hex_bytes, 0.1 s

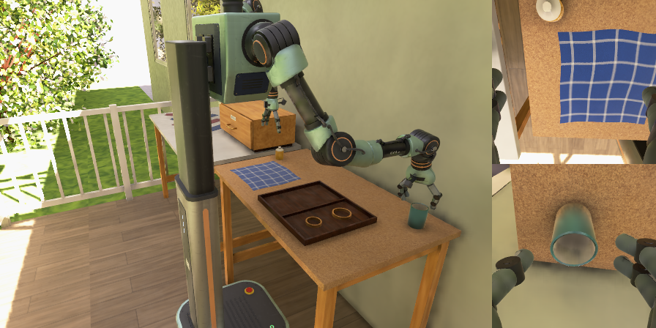R 591 563 980, 22 96 17, -63 0 78, 77, tips 0 -48 146, 12 46 147, -12 46 147. L 122 466 1580, 0 100 0, 42 0 -91, 126, tips 0 75 145, 12 -74 147, -12 -74 147. Base. Camera 677, -1 39 92, 100 2 0

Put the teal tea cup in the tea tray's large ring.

800800800800800800557800800800800800800800800800800800800800800800000800800800800800800800800800800800800
